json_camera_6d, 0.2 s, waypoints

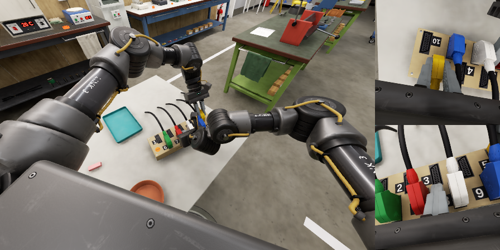R -14 37 628, -35 -9 93, 88 -37 30, 0. L 70 -55 670, 27 89 37, -86 40 -33, 19. Base. Head 17 52. Camera 572, 0 -62 -78
{"right": {"position": [-0.014, 0.037, 0.628], "rotation": [-0.313, -0.926, -0.209, 0.882, -0.366, 0.299], "gripper": 0.000}, "left": {"position": [0.070, -0.055, 0.670], "rotation": [0.436, 0.226, -0.871, -0.857, 0.399, -0.326], "gripper": 0.019}, "base": [0.000, 0.000, 0.000], "head": [0.301, 0.902]}

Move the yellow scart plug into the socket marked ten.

{"right": {"position": [-0.012, 0.050, 0.643], "rotation": [-0.335, -0.927, -0.169, 0.880, -0.372, 0.297], "gripper": 0.000}, "left": {"position": [0.072, -0.066, 0.660], "rotation": [0.433, 0.224, -0.873, -0.857, 0.402, -0.322], "gripper": 0.000}, "base": [0.000, 0.000, 0.000], "head": [0.299, 0.902]}
